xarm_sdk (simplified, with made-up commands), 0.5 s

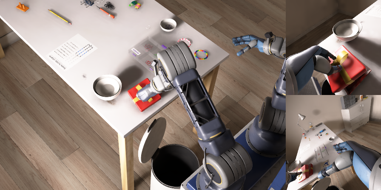R 527 -320 1020, 54 74 -40, 72 -66 -24, 81, tips 13 -10 103, 18 89 104, 3 90 105, -11 90 102. L 720 10 810, 40 -33 -86, -19 -94 27, 13, tips 13 -22 104, 13 -58 106, 5 -36 63, -9 -34 56. Camera -40 730 2226, 43 -40 -81, -68 -74 1
right.set_servo_cartesian([526.5, -319.5, 1020.5, -149.4, -62.2, 19.8])
right.set_gripper_position(850)
right.move_thumb(12.5, -10.3, 103.3)
right.move_index(17.8, 89.0, 104.3)
right.move_middle(3.3, 89.6, 105.3)
right.move_ring(-10.6, 89.9, 102.2)
left.set_servo_cartesian([719.6, 10.1, 810.1, 162.3, -25.9, -3.5])
left.set_gripper_position(134)
left.move_thumb(12.7, -21.9, 104.5)
left.move_index(12.8, -58.0, 105.5)
left.move_middle(5.2, -36.5, 62.7)
left.move_ring(-8.8, -33.9, 55.9)

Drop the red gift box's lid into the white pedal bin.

right.set_servo_cartesian([526.7, -319.2, 1020.5, -149.5, -62.3, 19.9])
left.set_servo_cartesian([719.4, 10.6, 817.1, 162.3, -25.9, -3.4])
left.set_gripper_position(0)
left.move_thumb(12.8, -29.1, 104.6)
left.move_index(12.8, -51.4, 105.7)
left.move_middle(5.2, -36.6, 63.1)
left.move_ring(-8.8, -33.2, 55.4)
